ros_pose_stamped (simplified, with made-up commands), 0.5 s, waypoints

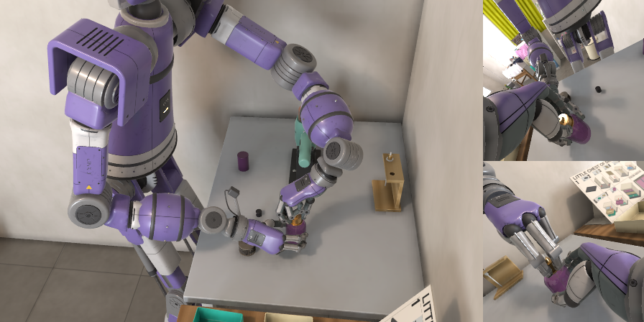R 390 -26 44, 44 76 -47, 86 -50 0, 45, tips 16 17 124, 24 77 125, 5 77 126, -10 43 56. L 391 -20 96, 0 -1 -100, 86 51 0, 19, tips 15 -29 124, 24 -61 125, 6 -65 126, -10 -42 57. Base. Camera 676 -915 1075, -33 69 -65, 92 39 -5
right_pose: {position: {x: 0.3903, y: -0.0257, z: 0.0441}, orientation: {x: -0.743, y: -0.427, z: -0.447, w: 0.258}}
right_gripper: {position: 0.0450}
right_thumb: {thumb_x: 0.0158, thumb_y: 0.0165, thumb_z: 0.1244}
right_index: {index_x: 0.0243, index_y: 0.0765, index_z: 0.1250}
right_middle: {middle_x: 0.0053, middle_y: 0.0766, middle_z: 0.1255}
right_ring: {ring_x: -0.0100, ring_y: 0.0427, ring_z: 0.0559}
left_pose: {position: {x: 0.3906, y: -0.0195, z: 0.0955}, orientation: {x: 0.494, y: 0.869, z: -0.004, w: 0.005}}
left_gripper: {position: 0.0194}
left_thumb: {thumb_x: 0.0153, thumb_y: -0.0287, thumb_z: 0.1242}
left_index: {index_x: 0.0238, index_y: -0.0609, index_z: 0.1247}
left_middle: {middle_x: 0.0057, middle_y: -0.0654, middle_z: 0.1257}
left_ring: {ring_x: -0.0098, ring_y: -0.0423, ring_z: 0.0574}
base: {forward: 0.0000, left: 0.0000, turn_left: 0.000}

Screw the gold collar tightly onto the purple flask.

right_pose: {position: {x: 0.3899, y: -0.0260, z: 0.0441}, orientation: {x: -0.742, y: -0.428, z: -0.447, w: 0.259}}
right_gripper: {position: 0.0305}
right_thumb: {thumb_x: 0.0173, thumb_y: 0.0464, thumb_z: 0.1165}
right_index: {index_x: 0.0229, index_y: 0.0605, index_z: 0.1215}
right_middle: {middle_x: 0.0050, middle_y: 0.0629, middle_z: 0.1217}
right_ring: {ring_x: -0.0100, ring_y: 0.0427, ring_z: 0.0558}
left_pose: {position: {x: 0.3924, y: -0.0183, z: 0.0944}, orientation: {x: 0.886, y: 0.463, z: 0.003, w: 0.001}}
left_gripper: {position: 0.0043}
left_thumb: {thumb_x: 0.0165, thumb_y: -0.0557, thumb_z: 0.1142}
left_index: {index_x: 0.0215, index_y: -0.0501, index_z: 0.1209}
left_middle: {middle_x: 0.0055, middle_y: -0.0498, middle_z: 0.1191}
left_ring: {ring_x: -0.0108, ring_y: -0.0433, ring_z: 0.0566}
base: {forward: -0.0002, left: 0.0000, turn_left: 0.000}
